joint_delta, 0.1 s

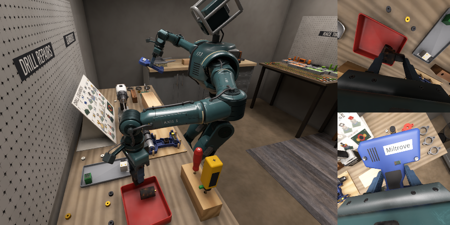R joints 106 62 -84 131 87 -92 -112, 405 -223 300, 41 0 -91, 0 -100 0, 57. L joints 72 84 -79 77 91 -83 28, 395 589 123, 0 -2 -100, 58 -82 1, 54. Torso joints 425. Base. Camera 300 984 592, -2 -87 -50, -100 1 3

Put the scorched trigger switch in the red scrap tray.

R499501499501499501500490 L536467428399522538451490 T501 B500500500
